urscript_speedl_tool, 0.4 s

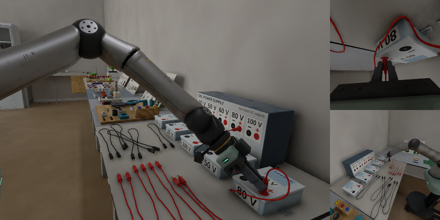R 251 300 441, 69 63 -35, 45 1 89, 13. Base. Camera 375, 1 25 97, 100 -3 0

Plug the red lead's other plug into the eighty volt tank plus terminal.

speedl(in_tool([0.004, -0.001, 0.002, 0.01, 0.01, -0.01]), a=5)
rq_move(255)
set_base([0.000, 0.000, 0.000])
